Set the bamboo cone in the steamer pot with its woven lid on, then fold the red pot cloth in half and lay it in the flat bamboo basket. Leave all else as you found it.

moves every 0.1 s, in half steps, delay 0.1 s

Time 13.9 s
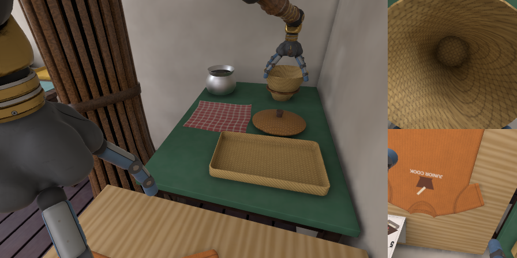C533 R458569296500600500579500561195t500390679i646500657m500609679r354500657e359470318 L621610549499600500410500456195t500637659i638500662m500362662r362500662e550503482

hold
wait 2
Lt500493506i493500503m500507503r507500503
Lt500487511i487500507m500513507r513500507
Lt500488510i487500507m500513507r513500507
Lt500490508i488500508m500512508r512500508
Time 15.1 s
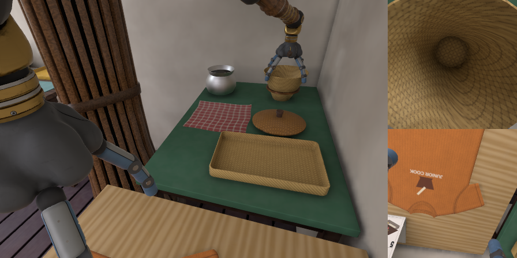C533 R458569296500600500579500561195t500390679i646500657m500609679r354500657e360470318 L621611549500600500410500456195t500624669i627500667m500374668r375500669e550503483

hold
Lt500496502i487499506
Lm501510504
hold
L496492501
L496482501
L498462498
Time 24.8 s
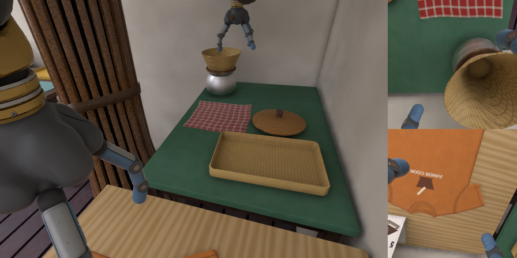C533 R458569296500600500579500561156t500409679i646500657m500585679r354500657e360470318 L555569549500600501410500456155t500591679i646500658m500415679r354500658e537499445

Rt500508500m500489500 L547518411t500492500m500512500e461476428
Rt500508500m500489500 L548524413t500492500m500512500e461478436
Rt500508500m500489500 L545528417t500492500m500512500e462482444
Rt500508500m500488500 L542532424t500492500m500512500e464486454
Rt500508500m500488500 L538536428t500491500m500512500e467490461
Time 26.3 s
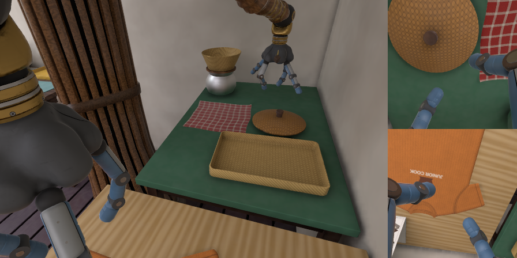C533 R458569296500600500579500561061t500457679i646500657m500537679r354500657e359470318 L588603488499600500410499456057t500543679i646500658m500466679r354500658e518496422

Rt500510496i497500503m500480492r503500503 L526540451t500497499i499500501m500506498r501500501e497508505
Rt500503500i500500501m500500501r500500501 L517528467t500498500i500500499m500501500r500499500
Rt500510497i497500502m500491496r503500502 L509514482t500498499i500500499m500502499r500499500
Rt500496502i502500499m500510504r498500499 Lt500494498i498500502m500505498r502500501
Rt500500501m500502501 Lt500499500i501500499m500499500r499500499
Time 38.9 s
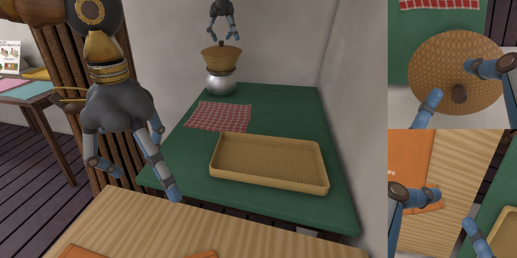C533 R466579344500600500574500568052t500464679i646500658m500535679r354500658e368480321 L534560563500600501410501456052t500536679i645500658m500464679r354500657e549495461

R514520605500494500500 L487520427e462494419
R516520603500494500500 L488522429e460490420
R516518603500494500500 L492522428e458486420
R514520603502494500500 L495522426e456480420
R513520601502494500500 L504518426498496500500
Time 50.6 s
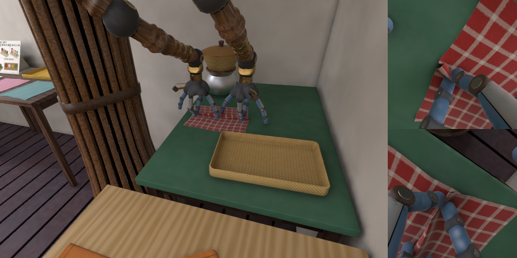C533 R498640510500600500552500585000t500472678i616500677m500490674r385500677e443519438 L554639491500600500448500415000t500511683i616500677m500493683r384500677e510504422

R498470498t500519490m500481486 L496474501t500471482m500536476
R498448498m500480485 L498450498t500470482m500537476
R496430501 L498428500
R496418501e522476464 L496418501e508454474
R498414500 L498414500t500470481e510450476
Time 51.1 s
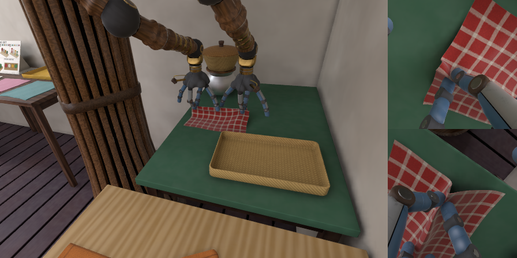C533 R498625510501600500552499585000t500472678i616500677m500490674r385500677e446516428 L554625491500600500448500415000t500511683i616500677m500493682r384500677e510496416

R505414495 L506414497e508450476
R512418490 L512420490e510450478
R530434476 L530436476500504502500
R548454463498498502500 L548454463500508502500m500537476
R563474453 L562472457500508500500
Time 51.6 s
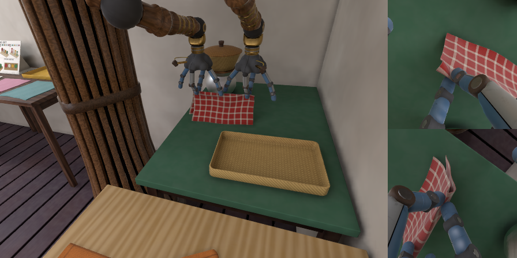C533 R505606505501600500552500586000t500472678i616500677m500490674r385500677e452509419 L561606486500600500445500416000t500511683i616500677m500493682r384500677e511483410

R564488448500498500500 L567488454500508500500e519482503
R566494448500498500500 L567494454500508500500e521486506
R564496448500498500500 L567494452500508498500e517490507
R564494450 L566494450500508498500e518494509
R564494448500498498500 L567494452500508498500e520498513
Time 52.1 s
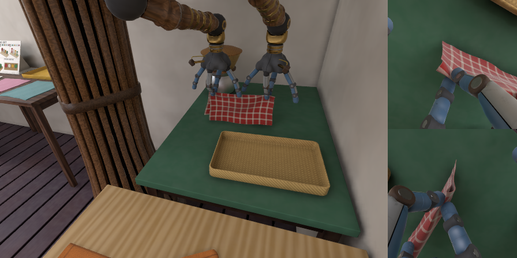C533 R523604492499600500550500587000t500472678i616500677m500490674r385500677e455505418 L579604474500600500440500420000t500512683i616500677m500494682r384500677e515480411

R564496448 L567494452500510498500e523500514
R566494448500498498500 L565494452500510498500
R562494449 L565494454500508498500
R557496454 L560496457498506500500
R543496466500498498500 L543496466498506498500e526502520
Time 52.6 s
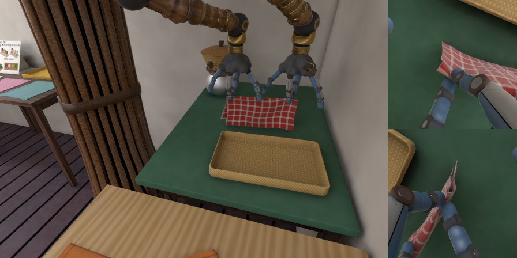C533 R541604478499600500549500587000t500472678i616500677m500490674r385500677e459499422 L598603461500600501433500425000t500512683i616500677m500494682r384500677e520479414

R523496480 L525496481500504498500
R507496491 L508494490
R498496498
hold
hold
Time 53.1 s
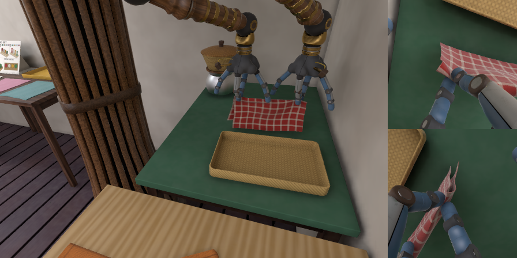C533 R547603474500600500548500588000t500472678i616500677m500490674r385500677e460496426 L604603457500600500432500427000t500512683i616500677m500494682r384500677e523479416

hold
hold
hold
hold
hold
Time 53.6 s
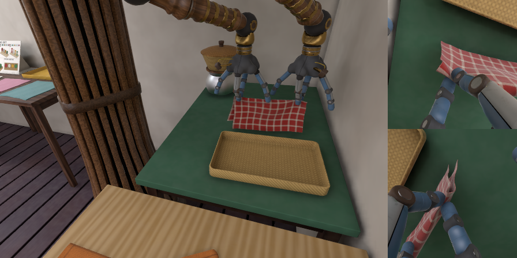C533 R547603474500600500548500588000t500472678i616500677m500490674r385500677e460496427 L604603457500600500432500427000t500512683i616500677m500494682r384500677e523479416

hold
hold
hold
hold
hold
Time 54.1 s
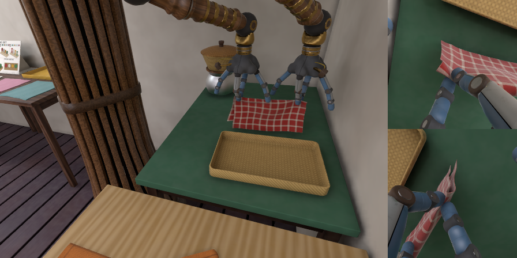C533 R547604474500600500548500588000t500472678i616500677m500490674r385500677e460496427 L604603457500600500432500427000t500512683i616500677m500494682r384500677e523479416

hold
hold
hold
hold
hold
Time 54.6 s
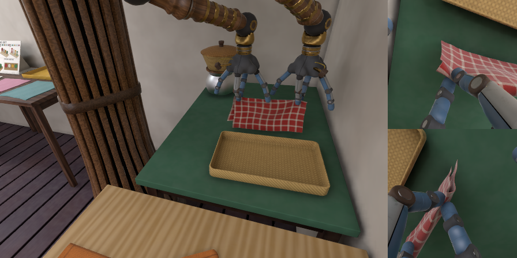C533 R547603474500600500548500588000t500472678i616500677m500490674r385500677e460496427 L604603457500600500432500427000t500512683i616500677m500494682r384500677e523479416

hold
hold
hold
hold
hold
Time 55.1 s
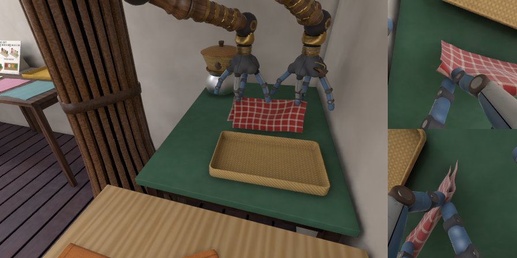C533 R547604474500600500548500588000t500472678i616500677m500490673r385500677e460496427 L604603457500600500432500427000t500512683i616500677m500494682r384500677e523479416

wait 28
R495508495 L495508495
R494522487 L494522487
R488544478 L489544473
R486558466 L485558462
R481554450 L481554447e487530506
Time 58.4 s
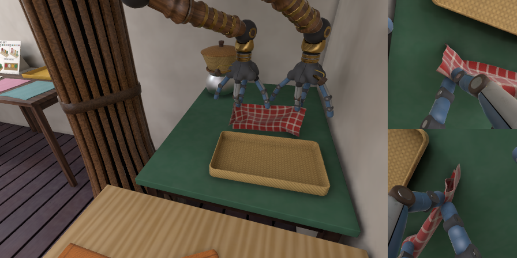C533 R546613469499600500548500588000t500472678i616500677m500490673r385500677e458499430 L602613451499600500432500427000t500512683i616500677m500494682r384500677e521485417

R479540435 L476542433e481520497
R473528424e486518433 L472526422e476514490
R472514420 L472514418
R472508418 L471508416
R470510418 L470510420
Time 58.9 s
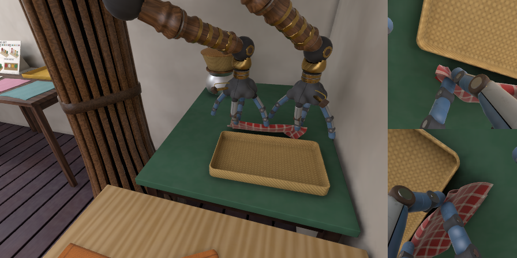C533 R540621448500600500548500588000t500472679i616500677m500490673r385500677e453505409 L596621429500600501432500427000t500512683i616500677m500494682r384500677e512488413

R472512420 L472510422e483508493
R473516424 L474512421e485508496
R474522429504500497500 L475518425501502496500e477520498
R477526435510500496500 L474526431505502493500e472530501
R477530439513500494500 L475530437508500490500e473538507
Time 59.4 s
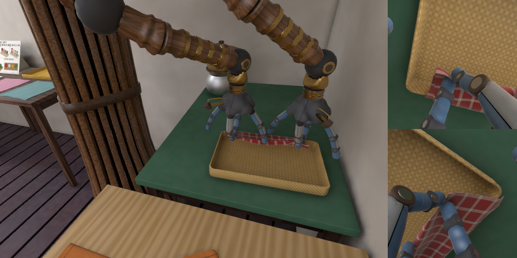C533 R534627428502600504548496588000t500472678i616500677m500490674r385500677e444511392 L589626408502600503431503427000t500511683i616500677m500494682r384500677e504492410

R478534443515502491500 L480534443512500486500e474542513
R479532447515500491500 L479534447512500486500e479546518
R482530452513500494500 L481528450510500488500
R485520460 L483522460
R487514470502500498500 L486514468
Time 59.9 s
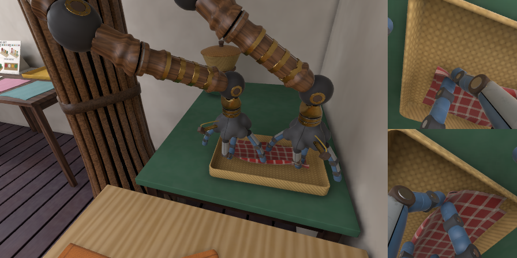C533 R530635414508598516548483586000t500472678i616500677m500490674r385500677e434517383 L585635394511599513433517428000t500511683i616500677m500493682r384500677e498502414

R489508473 L490508475500500498500
R490504479 L490504479
R492500487 L492500487
hold
hold
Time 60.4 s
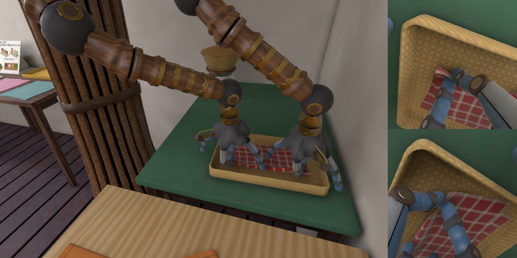C533 R528637409508598516547482586000t500472678i616500677m500490674r385500677e432518381 L584637389512598513433518428000t500511683i616500677m500493682r384500677e499504416

hold
hold
hold
L496494503
hold
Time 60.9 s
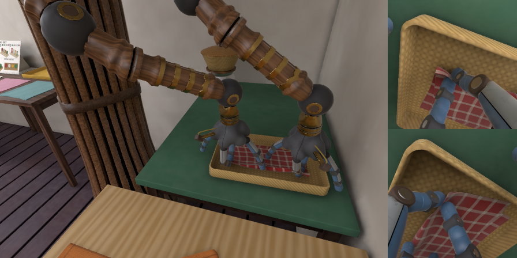C533 R528637409508598515547482586000t500472678i616500677m500490674r385500677e432518382 L584637389512598513433517428000t500511683i616500677m500493682r384500677e499504416

hold
hold
Ri502500499m500485488r497500499 Lt500473483i503500498m500533479r497500499
Rt500514495i513500493m500504500r485500492 Lt500488490i514500492m500515489r487500493
Rt500509499i521500488m500523505r479500487 Lt500503495i517500491m500491498r476500485
Rt500507500i523500486m500530505r476500484 Lt500509497i522500486m500483499
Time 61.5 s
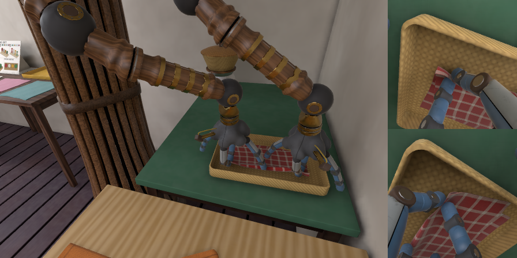C533 R528637409508598515547482586000t500476678i627500671m500496676r373500671e432518382 L584637389512598513433518428000t500512681i627500671m500492681r373500671e499503415

Ri519500487m500532504r481500486 Lt500511498i518500487m500482498r485500490
Ri511500491m500519502 Lt500508500i513500490m500488499r492500495
Rm500506501r495500496 Lm500497499r494500496
Lt500499500r496500497
R495496495 L495494497t500499500m500502500
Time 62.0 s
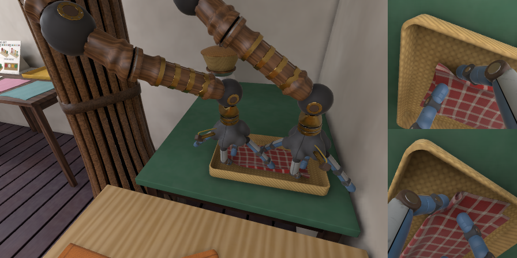C533 R528637409508598515547482586024t500479679i645500658m500523679r354500657e432518382 L584637389512598513433518428024t500522679i646500658m500477679r356500659e499503415

R491494485 L491490485
R488492476m500499500 L488482476
R482490469e490494477 L485474472
R482482467 L488460478
R484474468 L492444489e485468472
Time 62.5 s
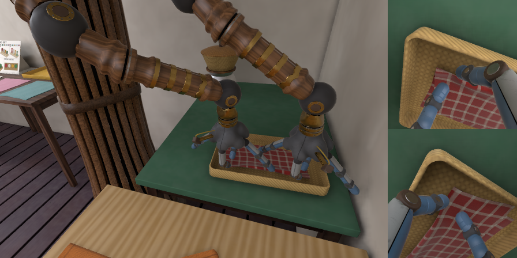C533 R526635403509598515547482586022t500479679i646500657m500521679r354500657e428517375 L582631383512598513433518428022t500521679i646500658m500479679r354500658e496501412

R487462484 L490432504498500502500t500506500m500494500e477454461
R492450501 L491420516495500505500t500511500m500489500e476442457
R494454521496496503500 L488410524493500507500t500514500m500486500e481432459
R491470542490488504500 L485402529492500512500
R489486557489484506500 L485402531490500512500
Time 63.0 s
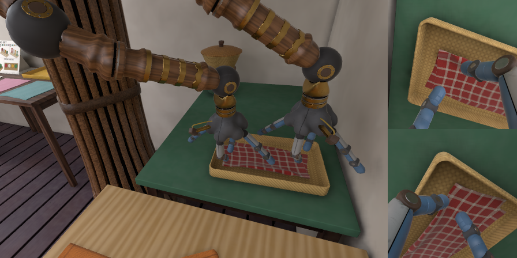C533 R524625403508599514545484588022t500479679i646500657m500521679r354500657e425515369 L579612386508599508432511428045t500533679i646500658m500468679r354500658e488486401

R490492559487484506500 L487408531490498512500e500428476
R489494557489486506500 L488426524493500509500e509444484
R488496557489486504500 L493450515497500507500
R488498551490486504500 L495474509
R491498540492490503500 L497488505
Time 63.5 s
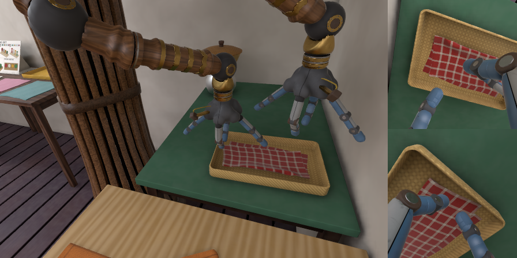C533 R521624419502600503532497595022t500480679i646500657m500521679r354500657e432513375 L577593392501600500431501427051t500536679i646500658m500465679r354500658e486468394

R494496521494494503500 L496496503500500502500
hold
hold
hold
hold
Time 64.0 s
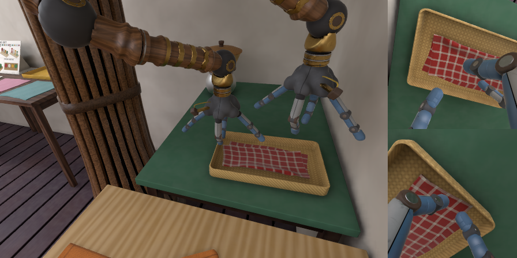C533 R520623422500600500529500596022t500480679i646500657m500521679r354500657e435513379 L576592392500600500431500427051t500536679i646500658m500465679r354500658e486468394

hold
L498498500
hold
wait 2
R501506508492500501500t500494500m500505500
R505514515485500505500t500489500m500511500
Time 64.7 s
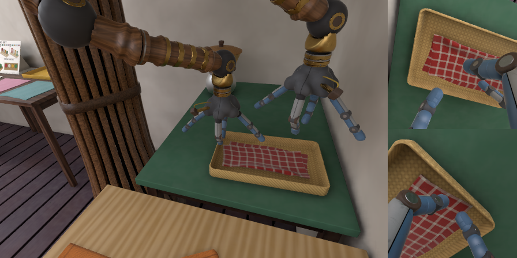C533 R521624422500600499529501596022t500479679i646500657m500521679r354500657e436513380 L577593392500600500432500427051t500536679i646500658m500465679r354500658e486468394

R507522519483500505500t500484500m500516500 L496498501
R509530519484500503500m500513500
R504538511490500502500e528500556
R499540504e515504542
R496532499
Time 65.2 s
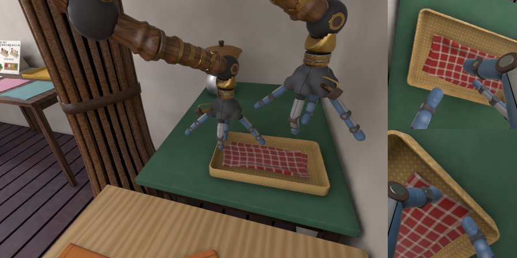C533 R523632426495599487528514595054t500463679i646500657m500537679r354500657e444512395 L576593392500600500432500427051t500536679i646500658m500465679r354500658e486468394

R496524499
R498518500
R496516501
hold
R496504501m500502501
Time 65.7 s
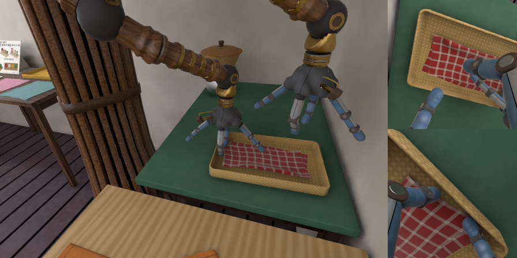C533 R523638426496599487528513595054t500463679i646500657m500536678r354500657e444514399 L576593392500600500431500427051t500536679i646500658m500465679r354500658e486468394

R496504499
Rm500504502
R496502499
R499502504m500505503
R504502510500500500500
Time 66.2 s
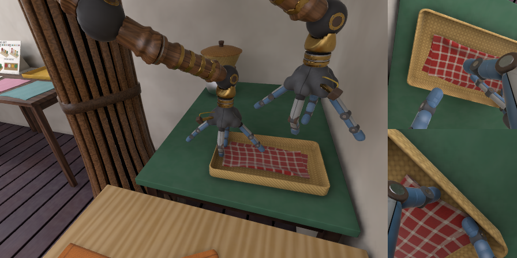C533 R523638426496599488529513595053t500463679i646500657m500535677r354500657e444514400 L576593392500600500432500427051t500536679i646500658m500465679r354500658e486468394

R509502515502500500500m500507503
R509502519504500497500m499508504
R507502517504500497500m499509504
R506502513m499510504
R502502510502500500500m499511504
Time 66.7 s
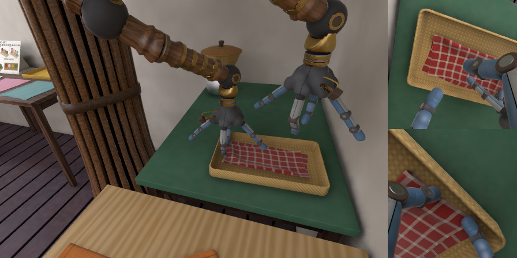C533 R526639430497600491529510595052t500463679i646500657m501534678r354500657e446513404 L576593392500600500432500427051t500536679i646500658m500465679r354500658e486468394

hold
Rm499511504
Rm499511504
Rm499512504
R496502501
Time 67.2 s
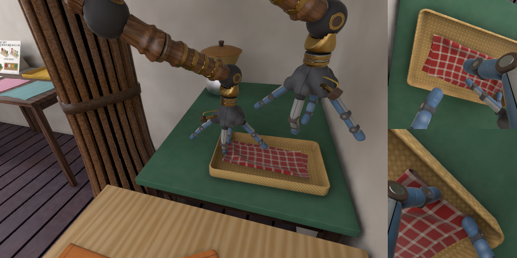C533 R527639431498600492529509595054t500463679i646500657m500536678r354500657e446514404 L576593392500600500431500427051t500536679i646500658m500465679r354500658e486468394

R496494501m499512504
R494482501
R493468497
R490456492m500498499
R479450485504502499500m501492497e485488438
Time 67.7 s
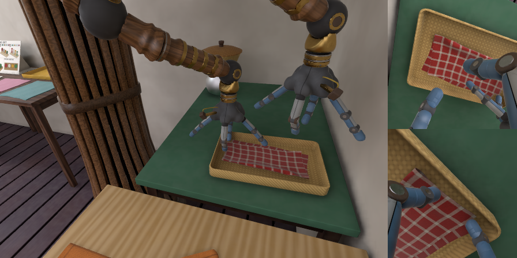C533 R526632430498600491529509595065t500463679i646500657m499547682r354500657e444513397 L577593392500600500432500427051t500536679i646500658m500465679r354500658e486468394

R467450475508506499500m501492497e472490418
R457444465511508496500m501494498e459492402
R448440460512508498500m500497499e444494400
R447434462510508498500e444492412
R448430468504510501500e451488427
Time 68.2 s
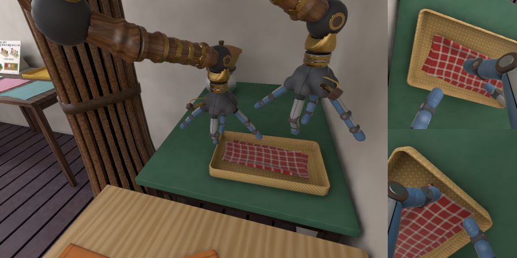C533 R517619422501600499534501594056t500463679i646500657m500538679r354500657e434511375 L576593392500600500432500427051t500536679i646500658m500465679r354500658e486468394

R452434472501510504500e462486444
R459442477501508504500e470488454
R471458485500506502500e478490469 L498498502
R480474491500504502500
R489486496
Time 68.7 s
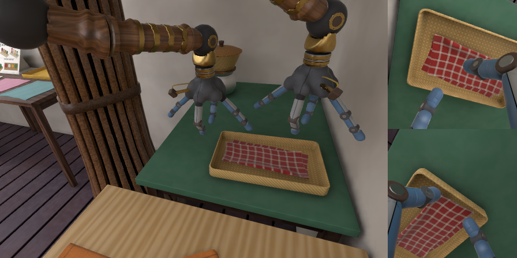C533 R506603416501600500542499591056t500463679i646500657m500538679r354500657e422508359 L576593392500600500432500427051t500536679i646500658m500465679r354500658e486468394

hold
hold
hold
hold
hold
